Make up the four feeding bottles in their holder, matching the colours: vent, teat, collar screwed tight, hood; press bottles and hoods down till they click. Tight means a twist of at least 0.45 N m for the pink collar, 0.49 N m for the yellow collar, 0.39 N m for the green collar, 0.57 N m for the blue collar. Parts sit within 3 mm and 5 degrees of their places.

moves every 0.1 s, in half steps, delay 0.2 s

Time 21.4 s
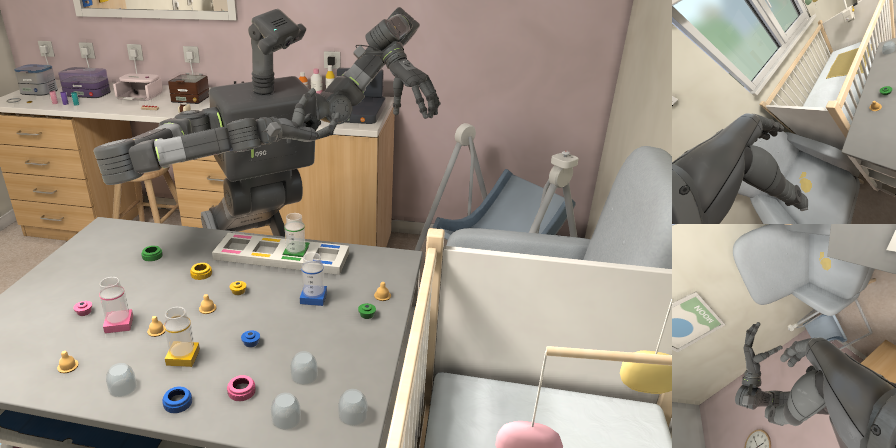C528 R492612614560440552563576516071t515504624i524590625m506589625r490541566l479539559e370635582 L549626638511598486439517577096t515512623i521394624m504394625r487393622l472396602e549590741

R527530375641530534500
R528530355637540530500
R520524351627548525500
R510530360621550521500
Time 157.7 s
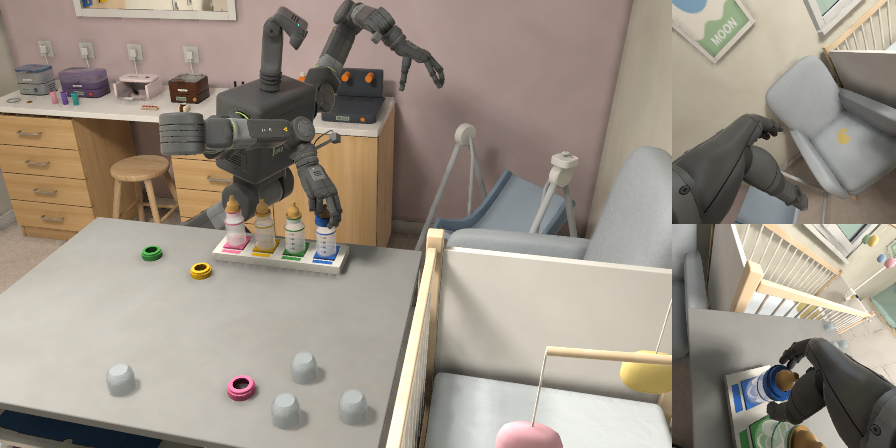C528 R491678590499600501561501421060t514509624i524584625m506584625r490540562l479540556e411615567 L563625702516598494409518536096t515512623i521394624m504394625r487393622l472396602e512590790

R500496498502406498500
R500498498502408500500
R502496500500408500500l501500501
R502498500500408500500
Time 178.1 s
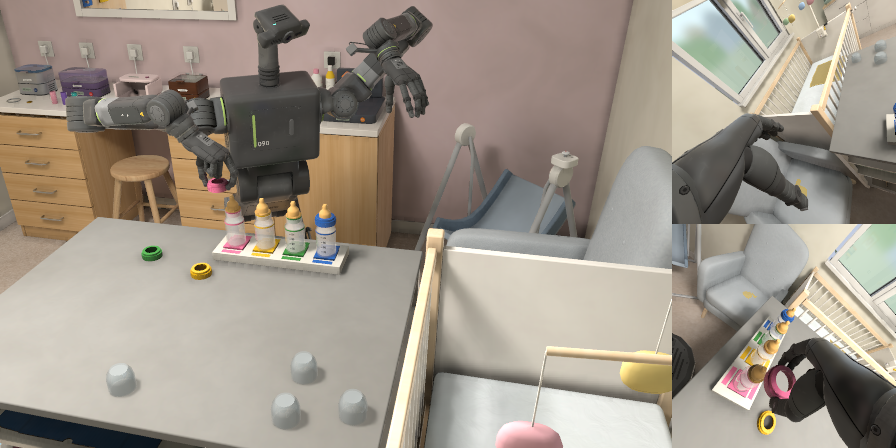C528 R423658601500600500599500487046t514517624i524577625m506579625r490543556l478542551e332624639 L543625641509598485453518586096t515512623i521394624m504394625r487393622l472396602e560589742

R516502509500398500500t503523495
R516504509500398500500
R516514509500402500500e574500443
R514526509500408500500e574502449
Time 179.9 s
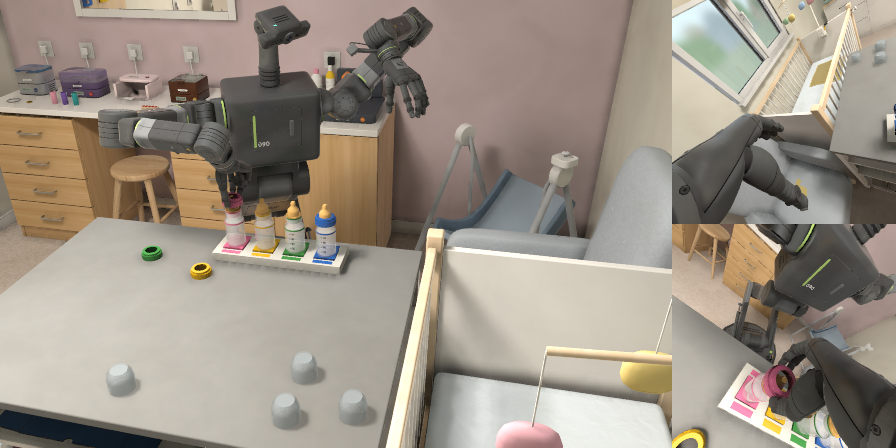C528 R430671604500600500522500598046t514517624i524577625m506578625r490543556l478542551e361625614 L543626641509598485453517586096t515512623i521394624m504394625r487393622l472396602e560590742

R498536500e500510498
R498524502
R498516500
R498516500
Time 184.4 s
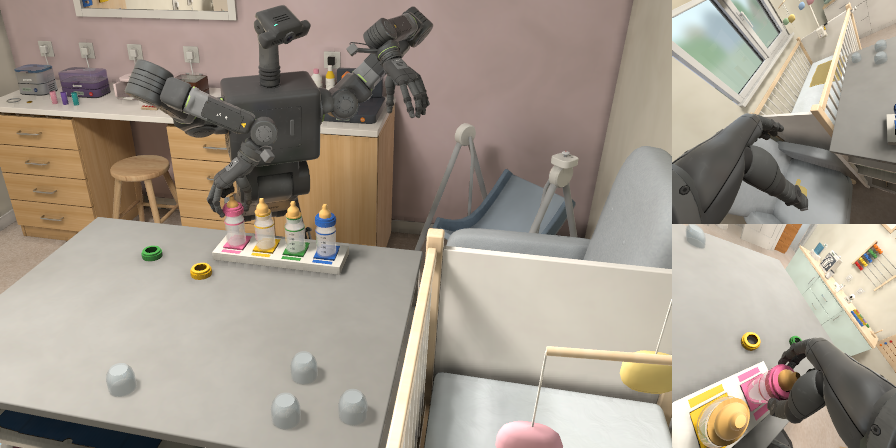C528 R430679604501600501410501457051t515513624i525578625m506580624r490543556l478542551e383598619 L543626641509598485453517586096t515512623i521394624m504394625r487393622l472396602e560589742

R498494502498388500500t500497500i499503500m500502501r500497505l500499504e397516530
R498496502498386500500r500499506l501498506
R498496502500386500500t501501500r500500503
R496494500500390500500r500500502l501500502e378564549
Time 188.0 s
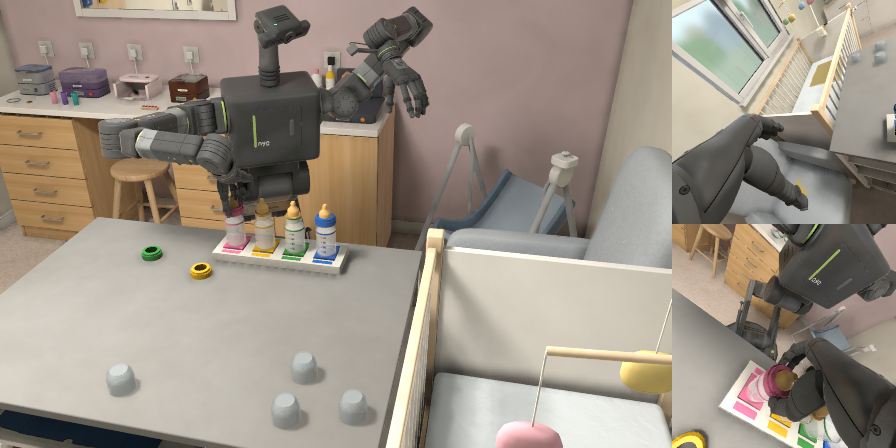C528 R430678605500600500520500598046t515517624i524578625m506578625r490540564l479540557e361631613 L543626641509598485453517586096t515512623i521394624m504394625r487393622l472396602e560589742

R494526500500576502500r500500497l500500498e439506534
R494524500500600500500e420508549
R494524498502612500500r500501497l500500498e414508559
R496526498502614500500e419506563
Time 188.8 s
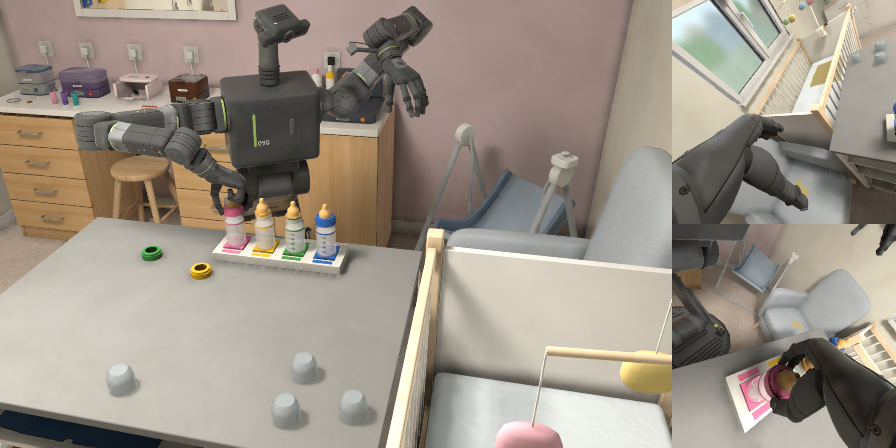C528 R430678605500600500596500529045t512517624i524577625m506578624r490541558l479540553e339631629 L543625642509598485453518586096t515512623i521394624m504394625r487393622l472396602e560589742

R496526500502590502500r500502499l500501499
R496526500502588500500e496490510
R494526502502586500500e506488496
R494526502504588500500e521488479
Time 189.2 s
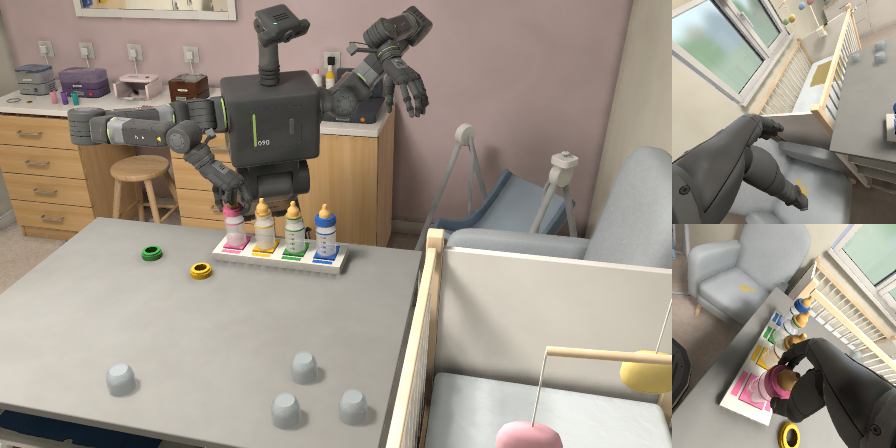C528 R430678605500600499594499465045t512517624i524577625m506578624r490542556l478541551e332631636 L543625642509598485453518586096t515512623i521394624m504394625r487393622l472396602e560589742

R494526502504594502500e542486458
R496524500504600502500e562474440
R496524500504608500500e589466430
R494524502502614500500e609462426
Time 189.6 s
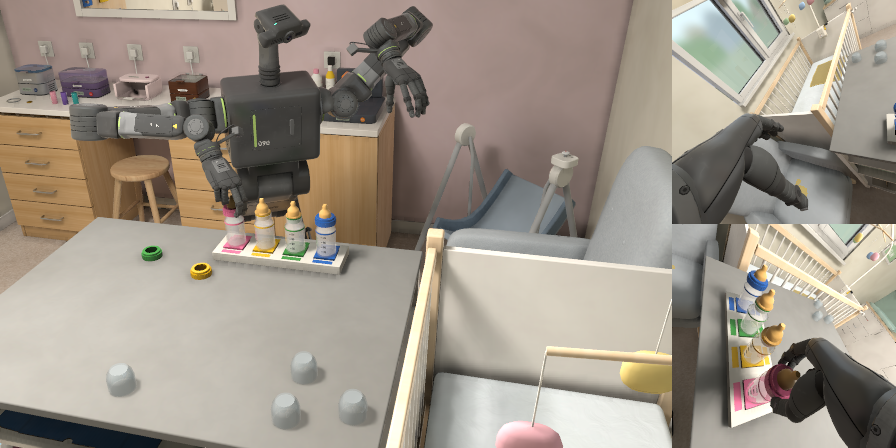C528 R430678605501600499556499417045t512518623i524577625m506579624r490543556l478542551e336627632 L543625642509598485453518586096t515512623i521394624m504394625r487393622l472396602e560589742

R494524502502616502500e623468429
R496524502504616502500e626456445
R496522502504614502500e623432471
R494522502504614502500e618420493
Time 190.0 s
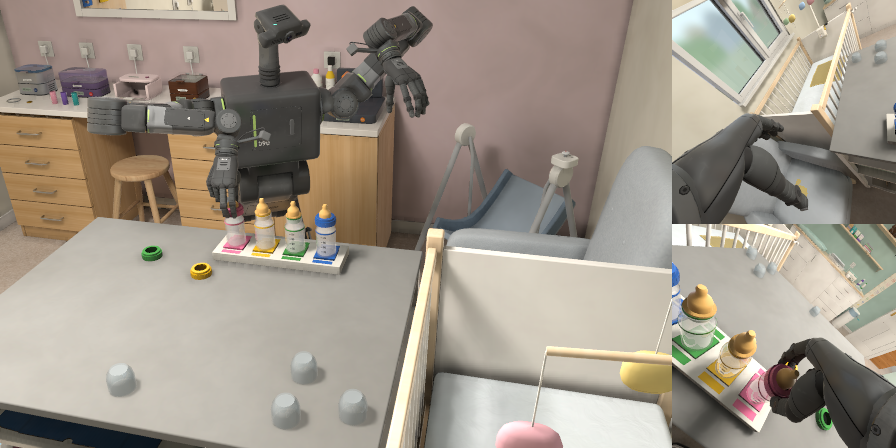C528 R430679605502600499483499401046t513517624i525577625m507578624r490543556l478542551e356619619 L543626642509598485453518586096t515512623i521394624m504394625r487393622l472396602e560589742

R494522500504616502500e606432502
R494522500504610502500e584462499
R494522502502590502500e562482499
R494520502502564500500e548476508
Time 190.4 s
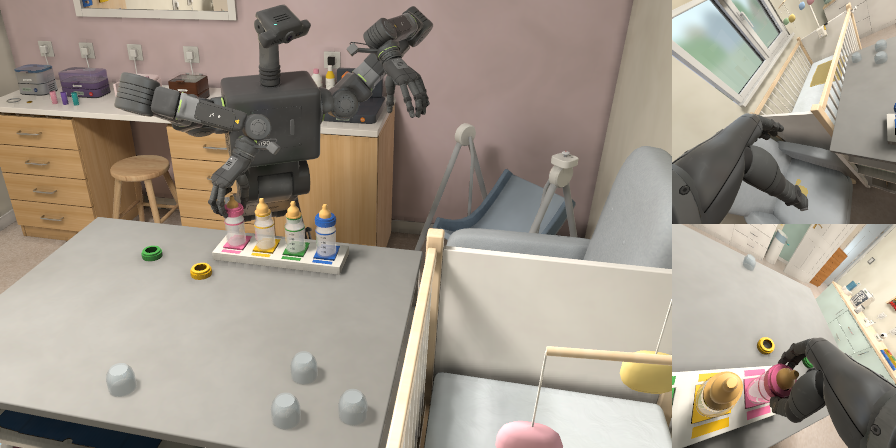C528 R430679605501600498418500443046t513517624i524577625m507578624r490543556l478542551e378603617 L543625642509598485453518586096t515512623i521394624m504394625r487393622l472396602e560589742

R494520502502534500500e530482507
Re518496501
hold
hold
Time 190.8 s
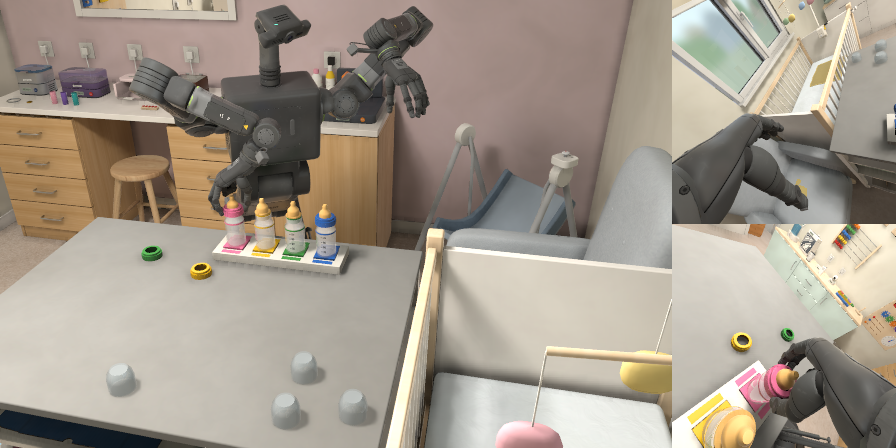C528 R430679605500600498401500486046t513517624i524577625m507578624r490543556l478542551e387597619 L543625641509598485453518586096t515512623i521394624m504394625r487393622l472396602e560589742

R496516500t503522496i499489498m500490498
R498512500502498500500t501505500i500498500m500497500
R498510500502478500500t500499500i500501500m500501500
R498508500502454500500t500499500i500502500
R500504500502424500500t499499500i500502500m500502500e472492509
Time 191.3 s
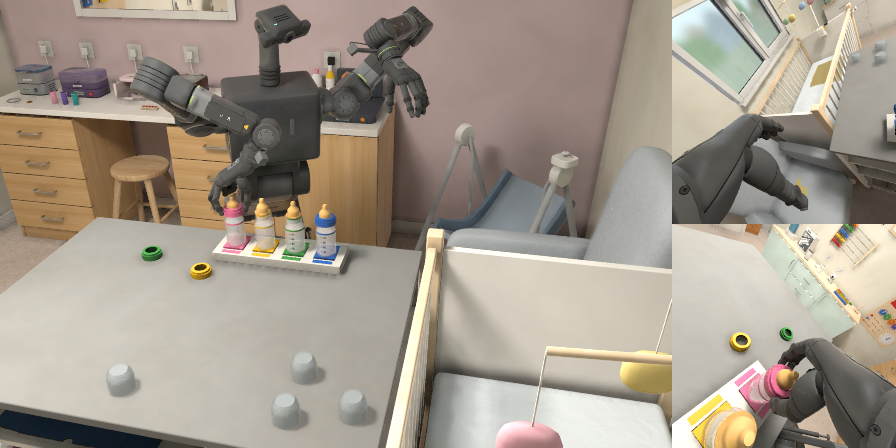C528 R430679605500600499401500486047t513516624i525577625m507578624r490543556l478542551e387597619 L543625641509598485453518586096t515512623i521394624m504394625r487393622l472396602e560589742

R500498500500400500500t499499500i500503500m500503500
R498494502498390500500t500494500i500505500m500507500r500499502l500499501
R496494502500388500500t501495500i499504500m500506501r500496504l501498505e409506524
R498494502500388500500t501497500m500502501r500499505l500499504
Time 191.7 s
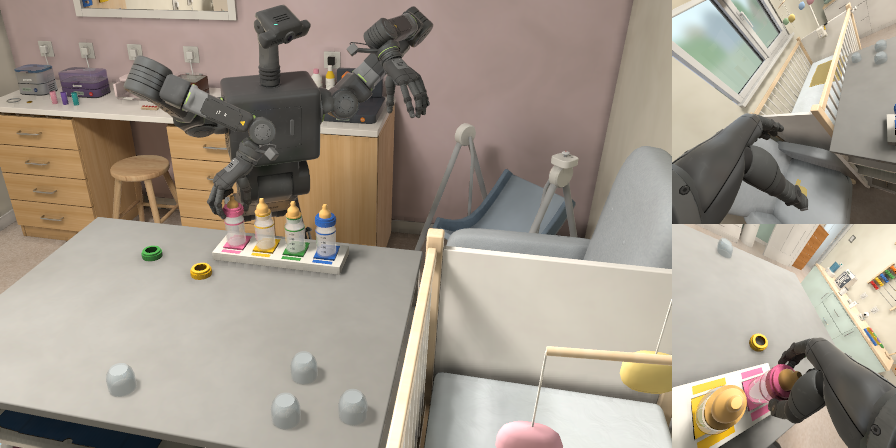C528 R430679604500600500419500442052t514513624i525580625m506581624r490543556l478542551e381596621 L543625641509598485453517586096t515512623i521394624m504394625r487393622l472396602e560589742

R498494502500388500500r500499503l501498504
R498494500500388498500t501501500m500498500r500501504l501499504e364572535
R498494500500388498500l501499504
R496496500500396500500r500501503
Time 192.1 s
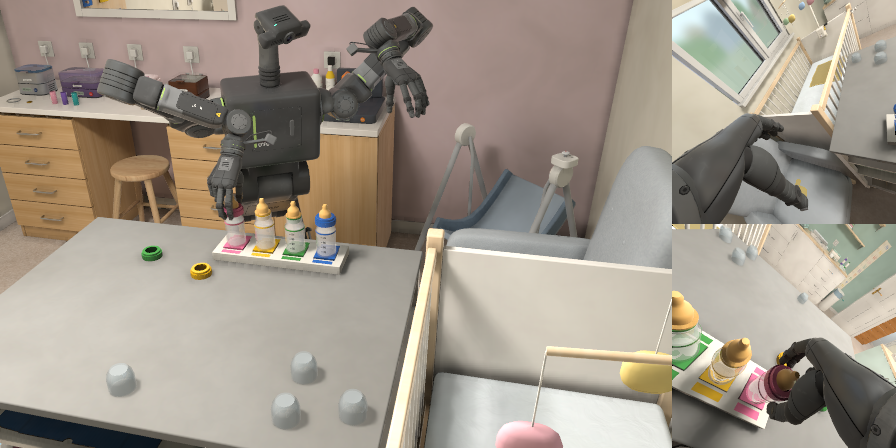C528 R430678605500600500484500401061t514509624i524583625m506585625r490541560l478540555e361600626 L543625641509598485453518586096t515512623i521394624m504394625r487393622l472396602e560590742

R498496500500404500500r500500502
R500496498500410500500l500500501
R500496498500414498500r500499501
R500496498500420498500r500499501e476544509
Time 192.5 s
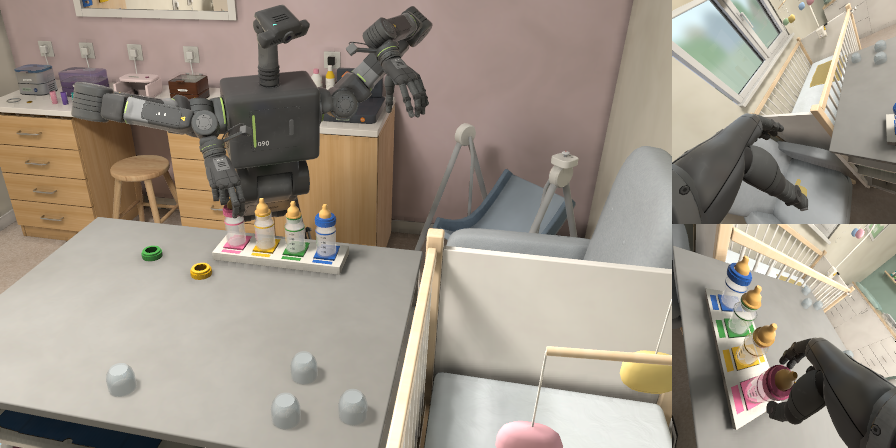C528 R430677605500600501555501416059t515509624i524583625m506584625r490542564l479539559e339615634 L542625641509598485453518586096t515512623i521394624m504394625r487393622l472396602e560589742

R498498498500418500500e488552494
R498500498500414500500e503554478
R498500500500410500500e513554469 Le500500502
R500498500500400500500
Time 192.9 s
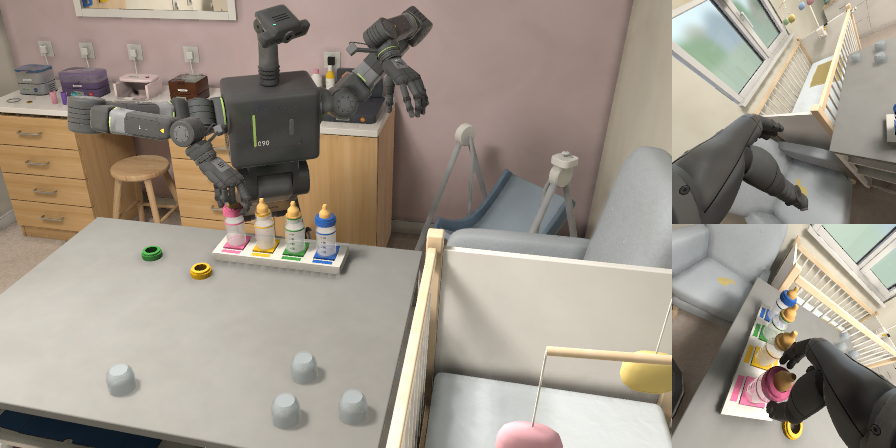C528 R430677605500600501592500460059t515509624i524584625m506584625r490541566l479539560e333624637 L543625641509598485453518586096t515512623i521394624m504394625r487393622l472396602e560589742

R500500500500392500500
R502500500500386498500
R502500500500386498500
R502500502500386500500e583500439
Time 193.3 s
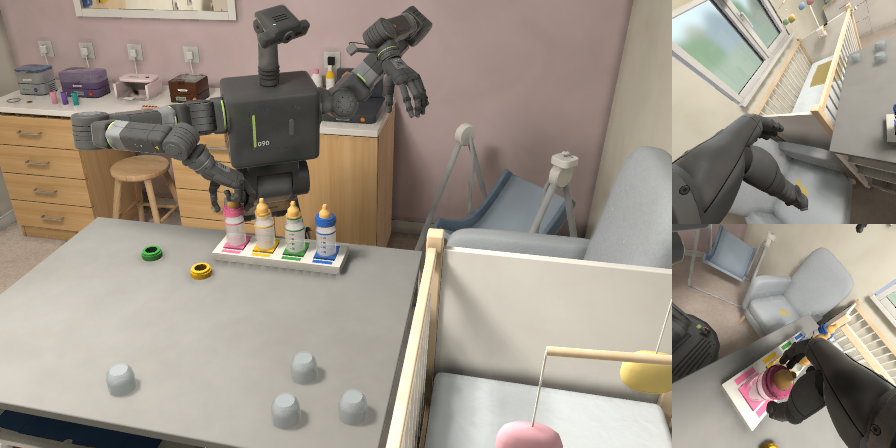C528 R430677605499600501596501527059t515509624i524584625m506584625r490540566l479539560e339632628 L542625641509598485453518586096t515512623i521394624m504394625r487393622l472396602e560589742

R502498502498392500500
R502498502498412500500e570490461
R500500502500436500500
R498498502500466502500e529490487
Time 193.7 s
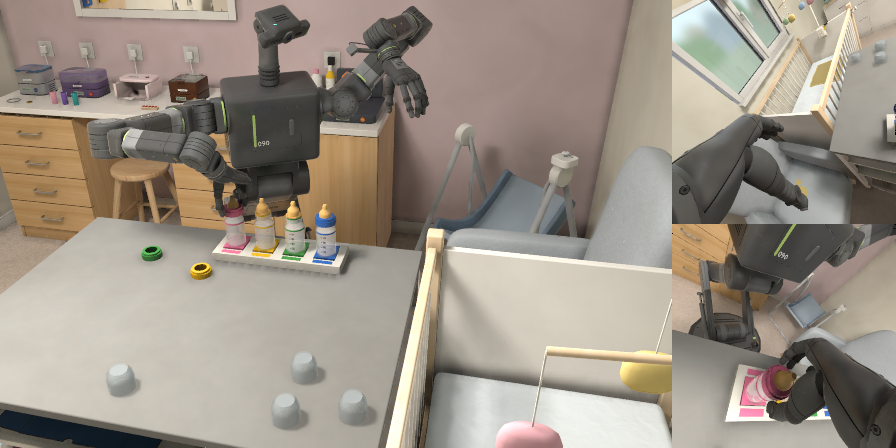C528 R430677605500600501549499587059t515509624i524584625m506584625r490540566l479539560e354633617 L543625641509598485453518586096t515512623i521394624m504394625r487393622l472396602e560589742

hold
R498498500
hold
Rt500502500i500499500
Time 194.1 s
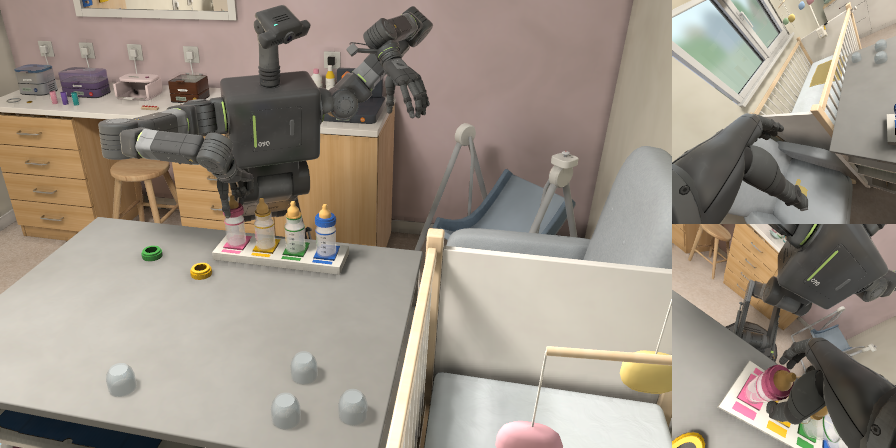C528 R430677605499600501521500598059t515509624i524584625m506584625r490540566l479539560e361631613 L543626641509598485453517586096t515512623i521394624m504394625r487393622l472396602e560589742

R500500502t500506500i500494500m500495500
R500502502498500498500
R498502502t500505500i500495500m500495500
R498502502t500504500i500501500m500495500
R498504500t500500501i499500500m500500501
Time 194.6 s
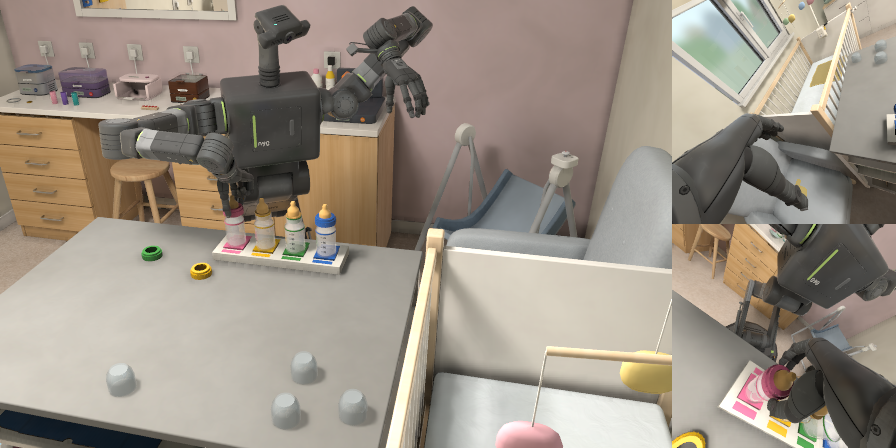C528 R430677605500600500521500598051t515514624i524580625m506581625r490540566l479539560e361632613 L543626641509598485453517586096t515512623i521394624m504394625r487393622l472396602e560589742

R498506500t501513499i499493500m500495499r500500499l500500499
R498506500t502526495i499486499m500488497r500500497l501500497
R498506500t503534490i499482497m499484495
R498508500t503533491r500500497l501501497
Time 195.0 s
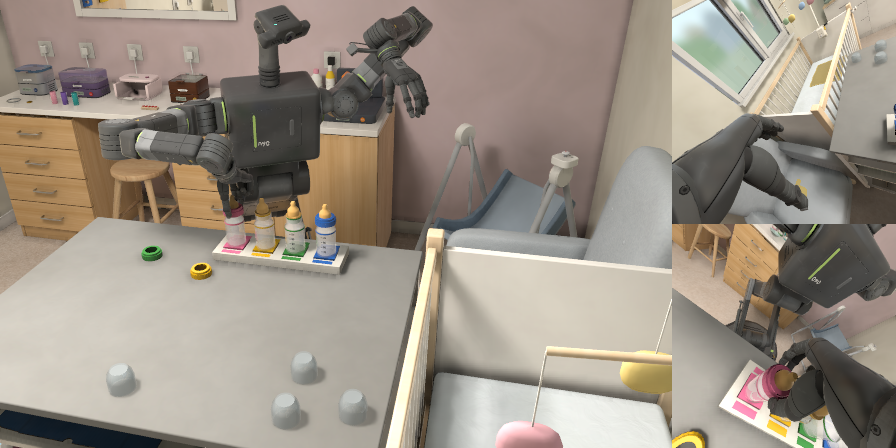C528 R430678605500600500521500598049t515515625i523580625m506579625r490540565l479539559e361632613 L543626641509598485453517586096t515512623i521394624m504394625r487393622l472396602e560589742

R498510502t503534490i498481496m500482495r500500497l501500497
R498514500500514500500l500500498
R496524498500536500500m500483496r500500497l500500498
R494526498500566500500e447508528
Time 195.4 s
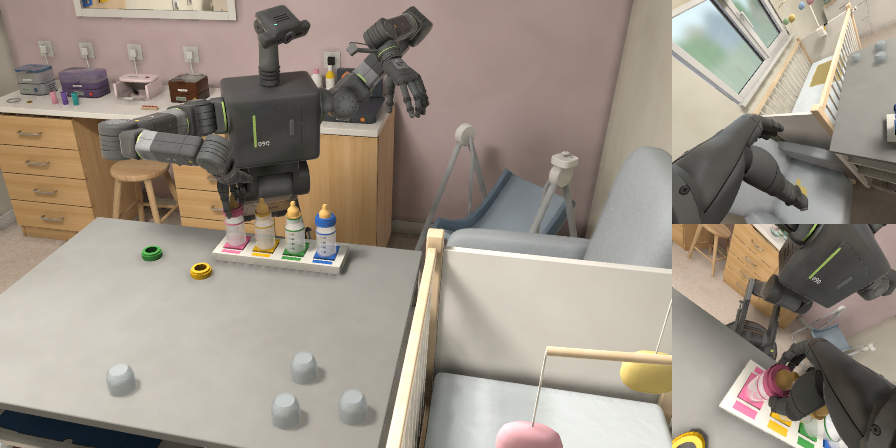C528 R430678605500600500521500598046t515517624i524578625m506577625r490540562l479539556e361632613 L543626641509598485453517586096t515512623i521394624m504394625r487393622l472396602e560589742

R494526498500594502500r500501497l500501498e424504545
R494526498500612502500e412504558
R494526498500616502500e415508563
R494526500502616500500r499501499l500501499e423506565
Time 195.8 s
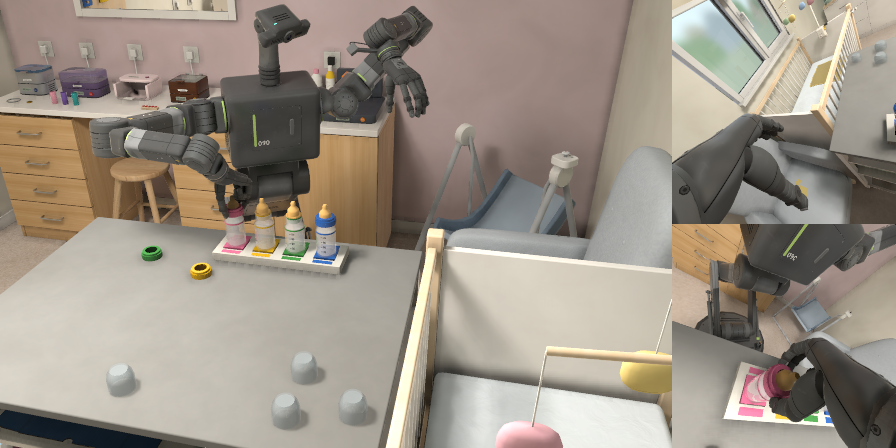C528 R430679605500600499559500581045t514517624i524577625m506577624r490541559l479540553e351632618 L543625642509598485453518586096t515512623i521394624m504394625r487393622l472396602e560589742

R496526500502610500500e440504558
R496526500502602500500e454500548
R496526500502594500500r500501499l500501499
R496526502502590500500
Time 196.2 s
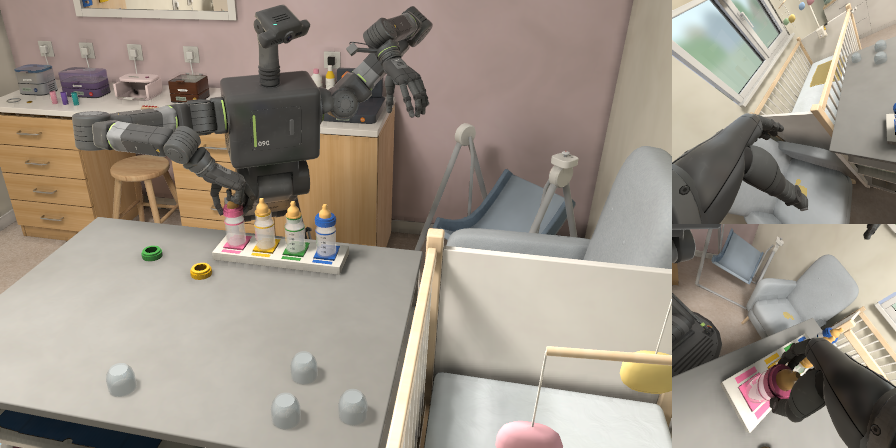C528 R430679605500600499599500515045t513517624i524577625m506577624r490542557l478541552e337632631 L543625642509598485453518586096t515512623i521394624m504394625r487393622l472396602e560589742

R496526502502588502500
R496526502504588502500
R496526502504588502500
R496526502504592500500
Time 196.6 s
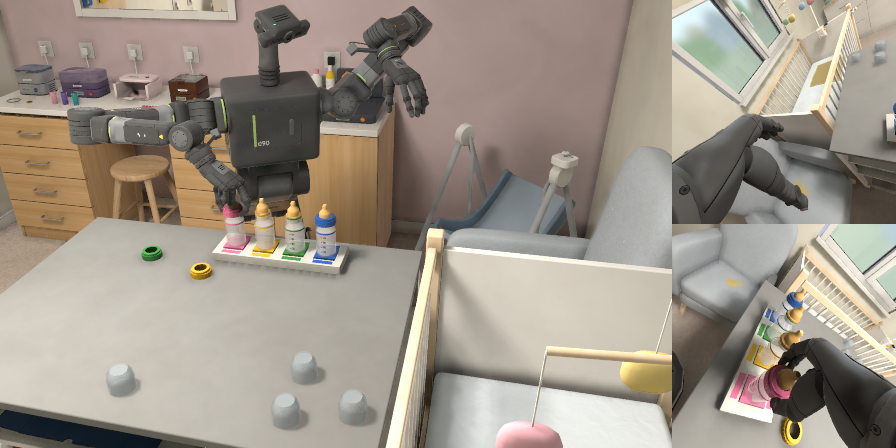C528 R430679605500600499589499454045t512517624i524577625m506577624r490543556l478542551e332631636 L543625642509598485453518586096t515512623i521394624m504394625r487393622l472396602e560589742

R498524502502598500500
R498520502504606502500
R498516500504614502500e613458425
R500514500504614502500e621458431
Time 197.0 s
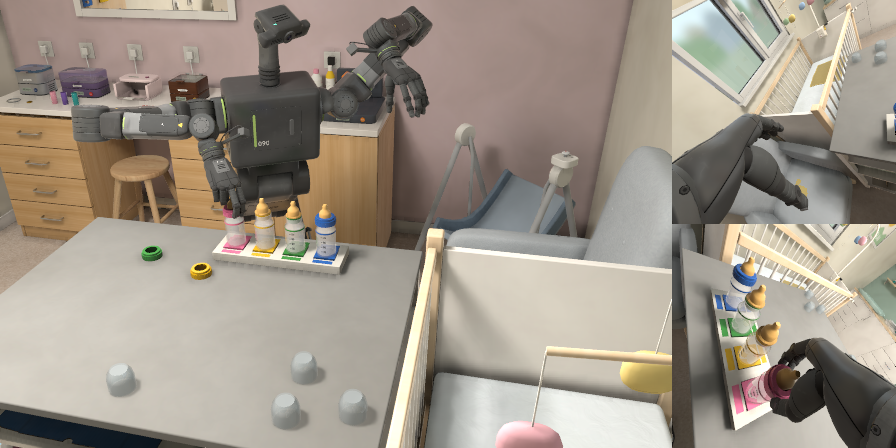C528 R430679605501600499544499410045t512517624i524577625m506577624r490543556l478542551e339627629 L543625642509598485453518586096t515512623i521394624m504394625r487393622l472396602e560589742

R500512500502608502500e614454449
R500512500502590502500e601446472
R498512500500566502500e574444491
R498510500500548502500e552456498
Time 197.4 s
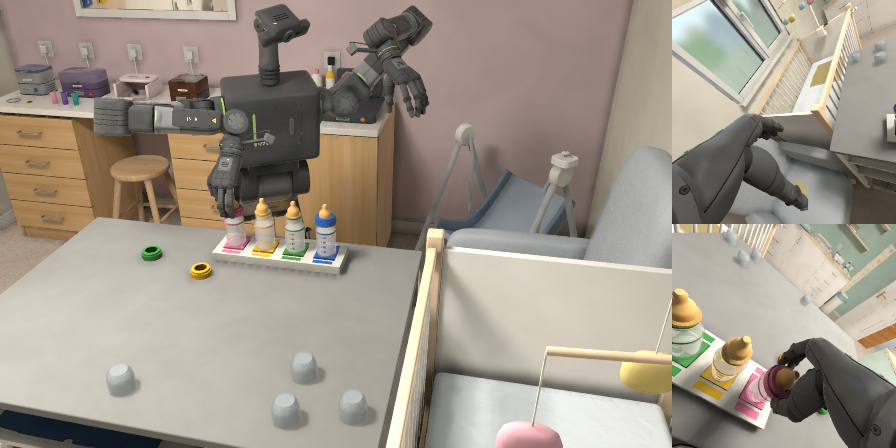C528 R430679605501600500469500405045t512517624i524577625m506577624r490543556l478542551e361618617 L543625641509598485453518586096t515512623i521394624m504394625r487393622l472396602e560589742

R498510500502540500500e542470500
R498512498502534500500e534478499
R498512500502526500500e526482501
R498510500502516500500e518490501
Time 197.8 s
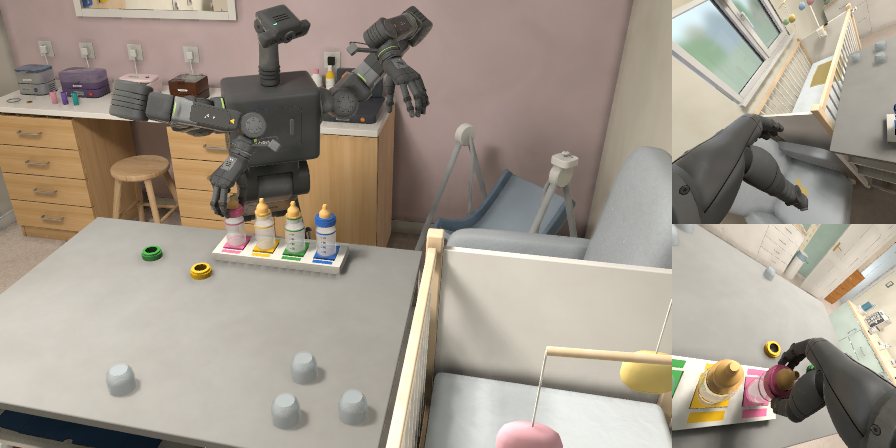C528 R430679605500600499436500423045t511517624i525577625m506577625r490543556l478542551e372608616 L543625641509598485453518586096t515512623i521394624m504394625r487393622l472396602e560589742

R496510500502508500500
Rt511534490i497483497m499482495
hold
hold
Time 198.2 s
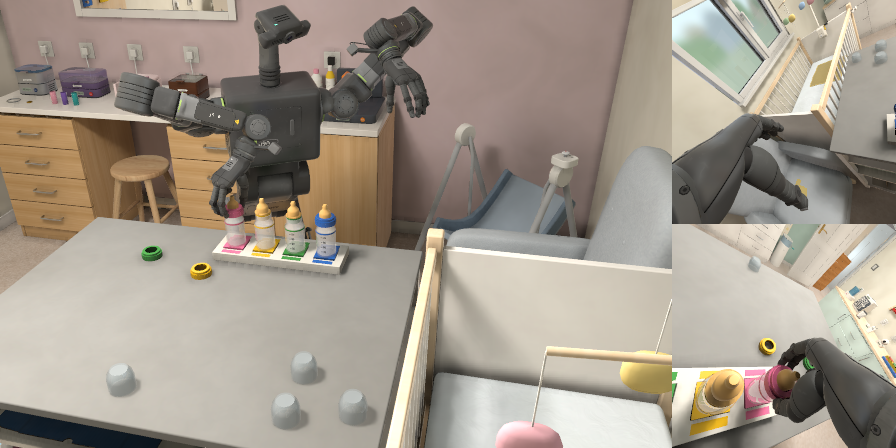C528 R430679605500600500427500431045t508517623i525576625m507578625r490543556l478542551e376605617 L543626641509598485453518586096t515512623i521394624m504394625r487393622l472396602e560589742

R498512500502508500500t512535490
R498512500502514500500
R498510500502522500500
R496510500502526498500e522492501
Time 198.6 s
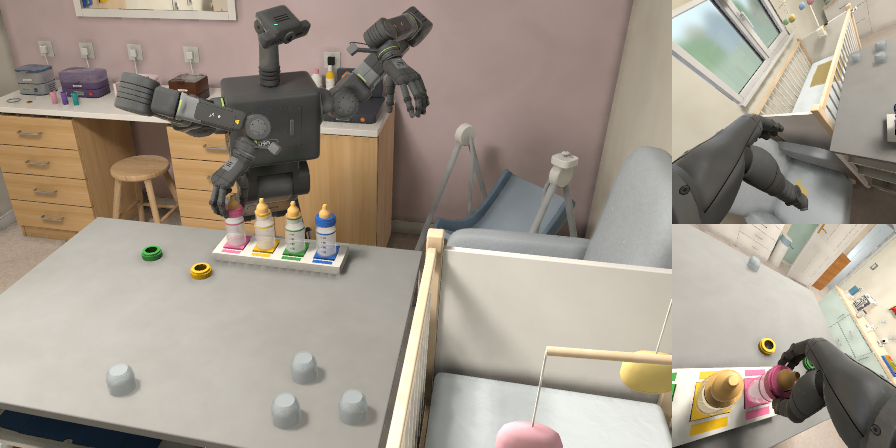C528 R430679605500600500426500432045t509517623i525576625m506578625r490543556l478542551e376605617 L543625641509598485453518586096t515512623i521394624m504394625r487393622l472396602e560589742

R496512500502524498500t513535490e524484505
R498510502500520500500e520486503
Rt515535490e512496498
hold
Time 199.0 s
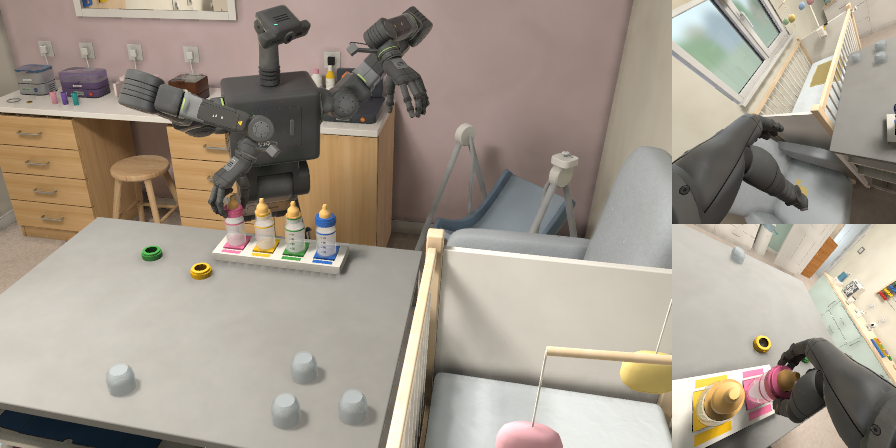C528 R430679605500600500418500443045t508517623i525576625m507578625r490543556l478542551e379602617 L543625641509598485453518586096t515512623i521394624m504394625r487393622l472396602e560589742

Rt516535490
hold
hold
R498508500502492498500t509518497i498491499m499491498
R498508500502480500500t499500500i500499500m500499500
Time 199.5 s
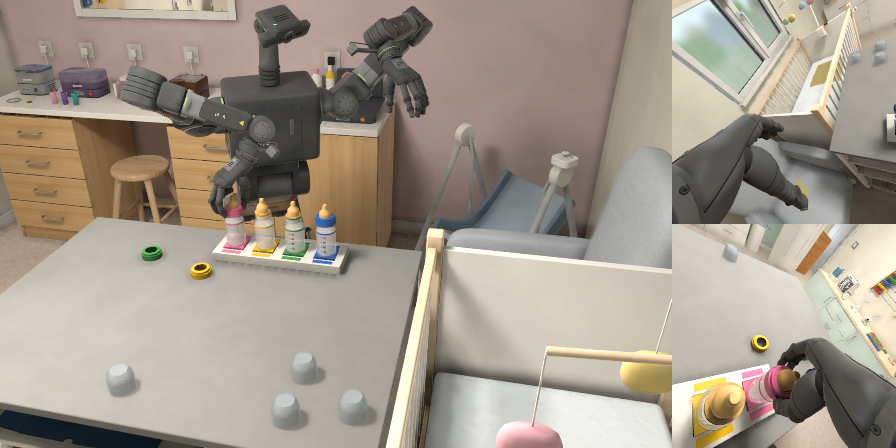C528 R430679605500600499416499446045t508517623i525576625m507578625r490543556l478542551e380601618 L543625641509598485453518586096t515512623i521394624m504394625r487393622l472396602e560589742

R500506500502482500500t499499500i500501500m500501500
R500504500t499499500i500502500m500502500
R500498500t499499500i500502500m500502500
R500488500t500498500i500502500m500502500
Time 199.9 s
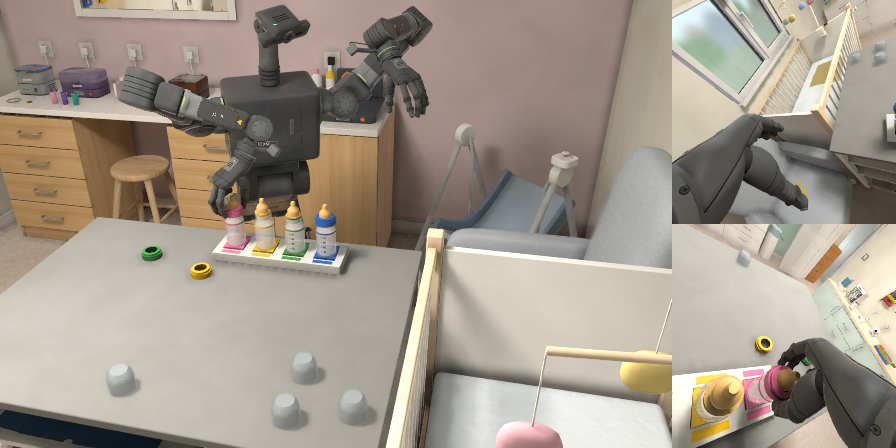C528 R430679605500600500422500438049t509514624i525578625m506579625r490543556l478542551e379602618 L543625641509598485453518586096t515512623i521394624m504394625r487393622l472396602e560589742

R500468494500496498500t503492500i500508500m500509500r500500503l501498502
R503450486500488498500t505488500i499513500m500513500r500499504l500499503
R507444464500470500500t505491500i499509500m500510500r500497504l501498506e475482519
R510452442500450500500m500503500r500498505l500500504e465492517
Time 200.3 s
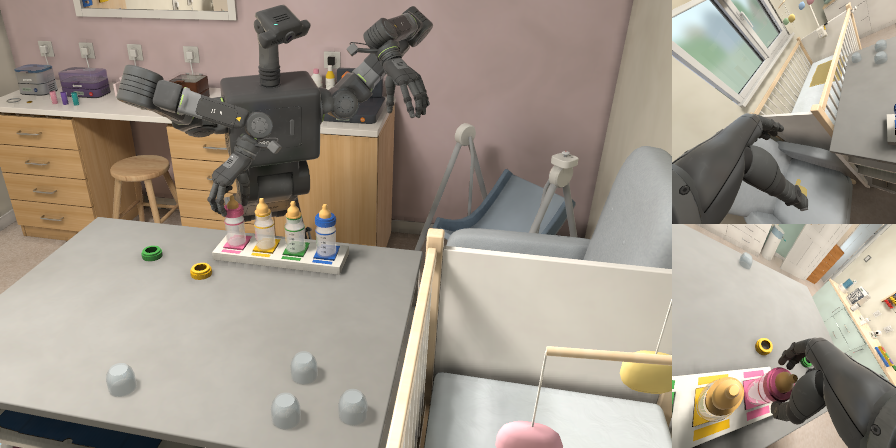C528 R431675604500600500423501436060t510509624i525584625m506586625r490542558l478541552e378601619 L543625641509598485453517586096t515512623i521394624m504394625r487393622l472396602e560589742

R507474426500432500500t502499500r500500504l500500502e443512512
R497496424500422500500r500500504l500500502e428534507
R481520431498418500500r500500502e412552510
R468536441498418498500r500500502e401562518
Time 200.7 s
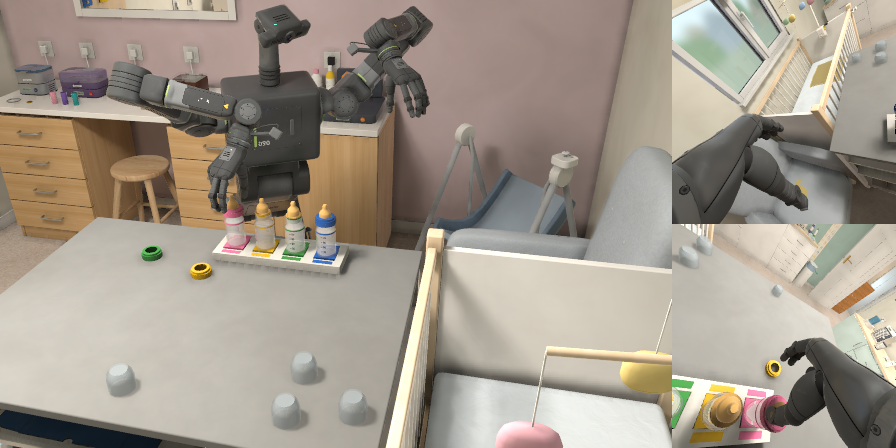C528 R433667592500600501452501412073t514503624i524590625m506592625r490540563l478540557e370599622 L543626641509598485453518586096t515512623i521394624m504394625r487393622l472396602e560589742

R460558458498426498500l500500501
R453572470498432498500
R445588480500436500500
R441588486500440500500l501499501
